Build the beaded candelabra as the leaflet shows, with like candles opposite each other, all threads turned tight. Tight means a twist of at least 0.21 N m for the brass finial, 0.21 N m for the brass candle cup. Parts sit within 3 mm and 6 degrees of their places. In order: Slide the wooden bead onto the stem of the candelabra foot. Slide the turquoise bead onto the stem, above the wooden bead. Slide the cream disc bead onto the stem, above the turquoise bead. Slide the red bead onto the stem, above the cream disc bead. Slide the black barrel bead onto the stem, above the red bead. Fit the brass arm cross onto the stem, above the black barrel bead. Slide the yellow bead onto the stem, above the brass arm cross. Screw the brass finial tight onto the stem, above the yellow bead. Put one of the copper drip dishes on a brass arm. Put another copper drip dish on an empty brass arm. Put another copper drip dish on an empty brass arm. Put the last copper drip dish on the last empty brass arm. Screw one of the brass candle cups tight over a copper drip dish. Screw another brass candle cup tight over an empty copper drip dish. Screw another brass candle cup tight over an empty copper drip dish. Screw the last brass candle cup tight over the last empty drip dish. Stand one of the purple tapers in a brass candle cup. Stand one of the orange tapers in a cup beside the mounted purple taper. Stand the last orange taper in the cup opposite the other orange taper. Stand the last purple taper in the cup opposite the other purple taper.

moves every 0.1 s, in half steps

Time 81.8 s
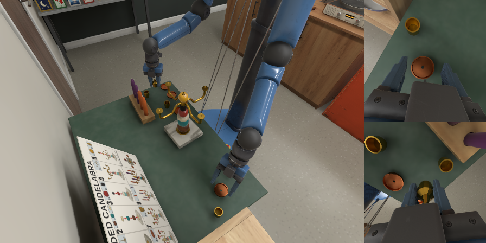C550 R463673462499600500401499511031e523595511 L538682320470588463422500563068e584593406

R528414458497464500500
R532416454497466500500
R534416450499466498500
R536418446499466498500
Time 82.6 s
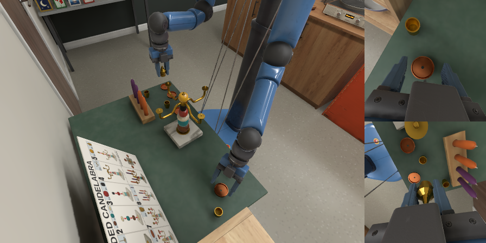C550 R478638439500600497409499458031e524594504 L538682320470588463422500563068e584593406

R543440428500466500500
R544446427502466499500
R546452426502466499500
R544460424500466500500
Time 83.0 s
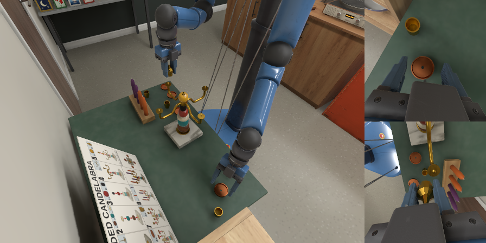C550 R488626422501600499423500436031e523589491 L538682320470588463422500563068e584593406

R542466424500466500500
R540474428500466500500
R538482429500466500500
R535492434498468501500
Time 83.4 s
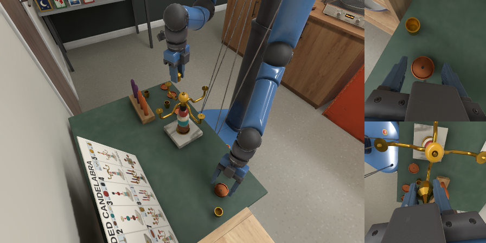C550 R496621406501600500442500418031e523583478 L538682320470588463422500563068e584593407

R530498441500468503500
R524504453501466502500
R517510464500468500500
R509516480498480501500
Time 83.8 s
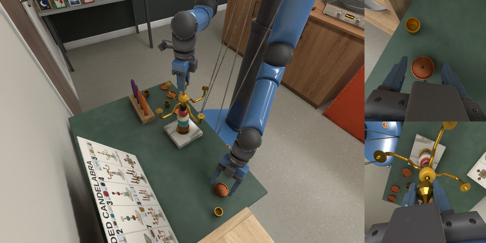C550 R502622395500600501464501407031e524577470 L538682320470588463422500563068e584593406

R503516495498492501500
hold
R498500501
hold
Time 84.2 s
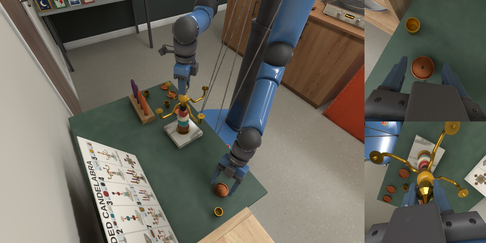C550 R502625394499600500468500405031e524577470 L538682320470588463422500563068e584593406

hold
hold
hold
R501500502
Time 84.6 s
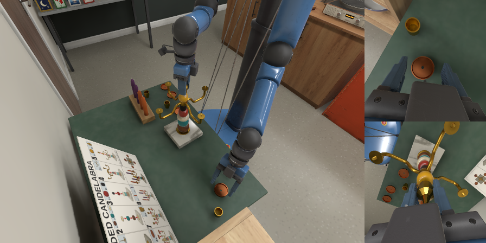C550 R502625394499600500468500405031e524577470 L538682320470588463422500563068e584593406

R500502503
R500502503
R501504502
R500506500
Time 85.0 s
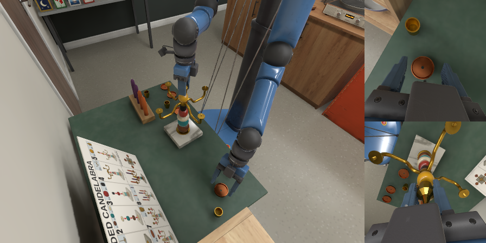C550 R502626394499600500468500405031e524578470 L538682320470588463422500563068e584593406

R500508500
R500508500
R501508502
hold
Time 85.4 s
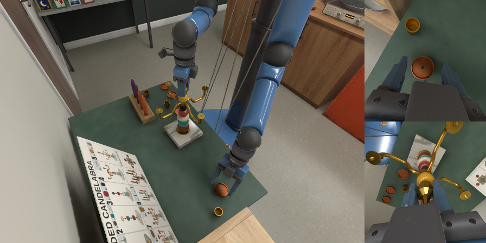C550 R502627394499600500467500405031e524578471 L538682320470588463422500563068e584593406

R503502500
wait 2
R503502500499526498500
R503502500499556498500
R503502500500580500500
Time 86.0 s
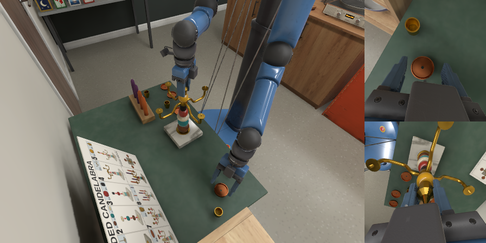C550 R502627394500600500449500414031e524578470 L538682320470588463422500563068e584593406

R503502500500596500500
R503502500500604500500
R503502500498606501500
R503502500498604501500
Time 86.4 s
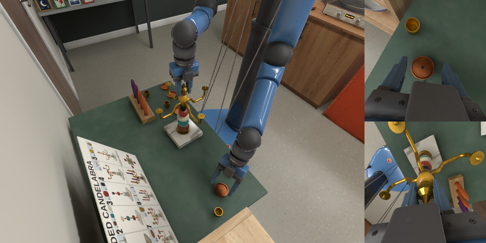C550 R501627394500600500404500472031e524578470 L538682320470588463422500563068e584593406

R503502500500604500500
R503502500500606500500
R503502500498606501500
R503502500498604501500
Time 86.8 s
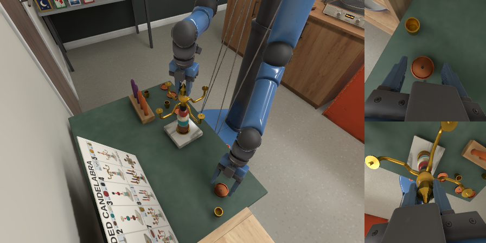C550 R501627394500600500413500549031e524578470 L538682320470588463422500563068e584593406

R503502500500604500500
R504502502500606500500
R504502502500606500500
R504502499500604500500
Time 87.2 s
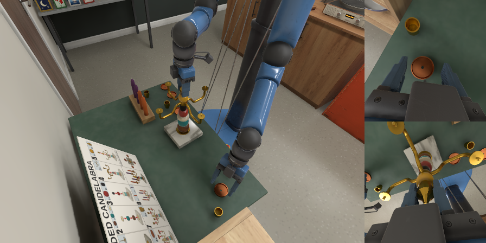C550 R501627394500600500473500596031e524578470 L538682320470588463422500563068e584593406

R504502499498604501500
R504502499498604501500
R504502499499604498500
R504502499497606500500
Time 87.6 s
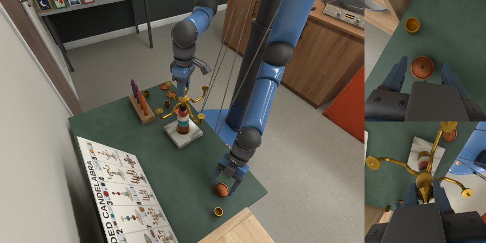C550 R501627395500600500549500587031e524578470 L538682320470588463422500563068e584593406

R504502499498606501500
R504502499498606501500
R504502499498602501500
R503500498498592501500
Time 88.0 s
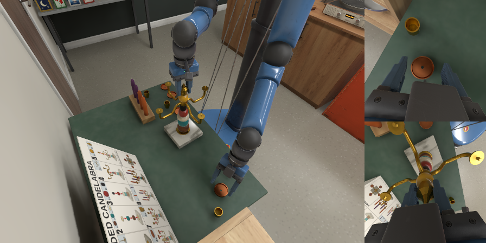C550 R501627395500600500596500527031e524578470 L538682320470588463422500563068e584593406

R503500498498576501500
R503500498498544501500
hold
hold
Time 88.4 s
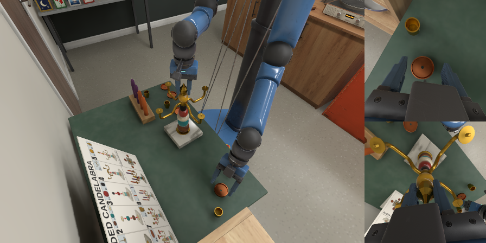C550 R501627395500600500600500492031e524578470 L538682320470588463422500563068e584593406

R502498499500500500500
hold
hold
hold
R500498500
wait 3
R502498499500498500510
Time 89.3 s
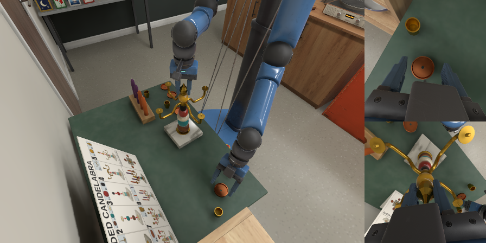C550 R501627395500600500600500492031e524578471 L538682320470588463422500563068e584593406

R502500499498482501509
R503502498498460501500
R503502498500432500500
R502500499500408500500
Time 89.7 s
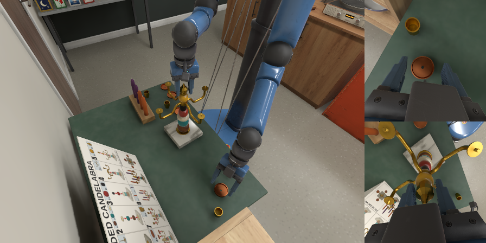C550 R502628394500600500595500530040e524578471 L538682320470588463422500563068e584593406

R500500500500398500500
R500500500500398500500
R500500500500396500500
R501500502500396500500
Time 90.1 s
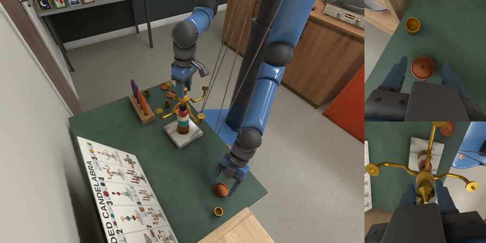C550 R502628394500600500546500589040e524578470 L538682320470588463422500563068e584593406

R501500502500398500500
R500498500500398500500
R500498500501396502500
R500500500501396502500
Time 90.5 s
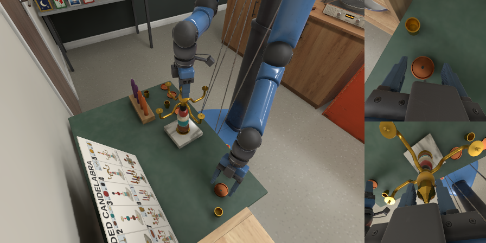C550 R502628394499600500469500595040e524578471 L538682320470588463422500563068e584593406

R500500500500398500500
R498500501500398500500
R500500503500396500500
R501500502500396500500
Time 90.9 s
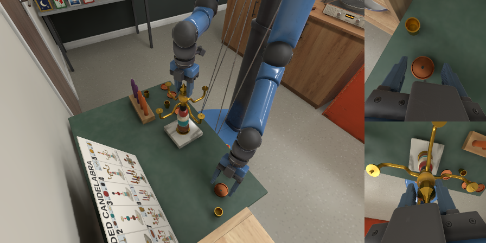C550 R502628394500600499411500546040e524578471 L538682320470588463422500563068e584593406

R500498500501398502500
R500498500501398502500
R500500500502396499500
R500500500502396499500
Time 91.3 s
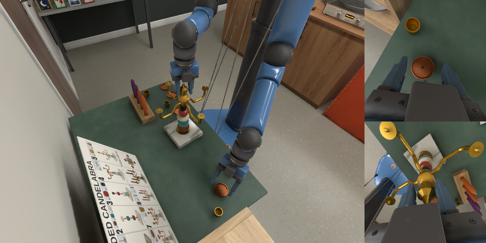C550 R502628394500600500405500469040e524578471 L538682320470588463422500563068e584593406

R500498500500398500500
R500500500500398500500
R501500502500396500500
R501498502500396500500
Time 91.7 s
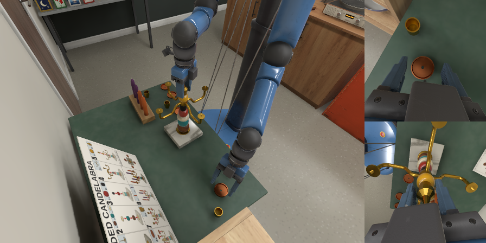C550 R502628394500600500455500411040e524578470 L538682320470588463422500563068e584593406

R500500500500398500500
R500500500500398500500
R500500500500396500500
R500500500500396500500
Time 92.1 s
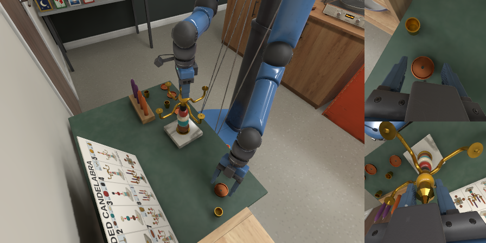C550 R502628394500600500531500405040e524578470 L538682320470588463422500563068e584593406

R500498500500398500500
R500498500500400500481
R500500500500416500500
R501500502500442500500
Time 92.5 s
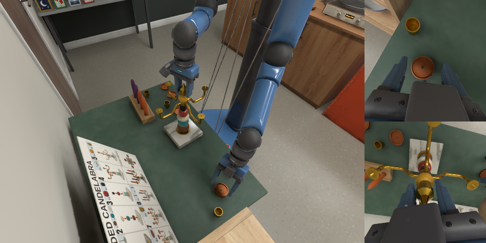C550 R502628394500600500584500445039e524578470 L538682320470588463422500563068e584593406

R501498502498486501500
R502500499497530500500
R502500499500568500500
R502500499500594500500
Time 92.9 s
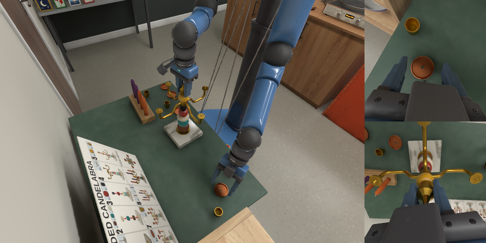C550 R501628394499600500564501423031e524578471 L538682320470588463422500563068e584593406

R502500499499604498500
R502500499499604498500 L500500500
R502500499500604500500
R503500498498604501500
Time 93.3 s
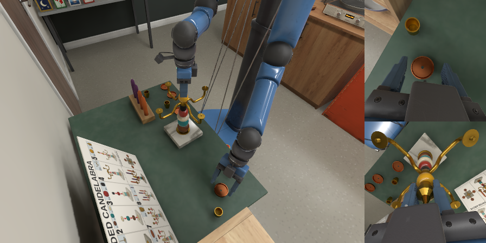C550 R501628394500600500490500400031e524578470 L538682320470588463422500563068e584593407

R503500498498606501500
R502500499497606500500
R502500499497604500500
R502500499498604501500
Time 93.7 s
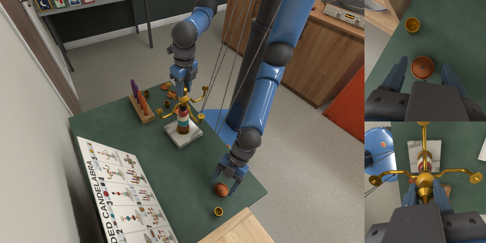C550 R501628394500600500422500437031e524578471 L538682320470588463422500563068e584593407

R502500499498604501500
R503500500498604501500
R503500500498604501500
R503500500498602501500
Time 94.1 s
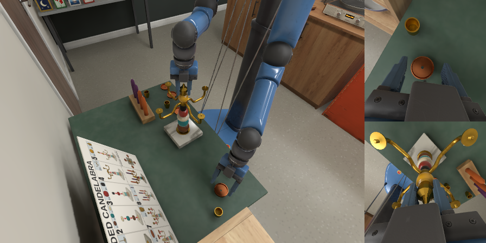C550 R501628394500600500401500511031e524578471 L538682320470588463422500563068e584593407

R504500499498604501500
R504500499500604500500
R504500499500602500500
R503500500500602500500
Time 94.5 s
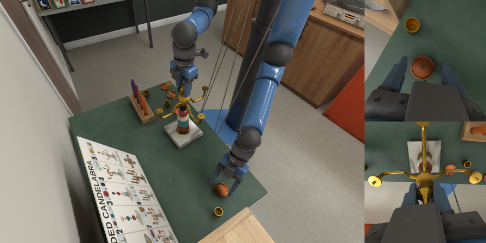C550 R501628394500600500437500578031e524578470 L538682320470588463422500563068e584593407

R504500499500604500500
R504500499500604500500
R504500499500604500500
R504500499500604500500
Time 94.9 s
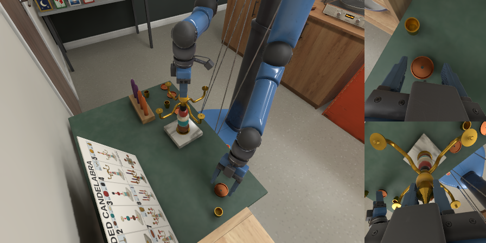C550 R501628394500600500511500599031e524578470 L538682320470588463422500563068e584593407

R504500499498604501500
R504500499498604501500
R504500499498602501500
R503500498498602501500
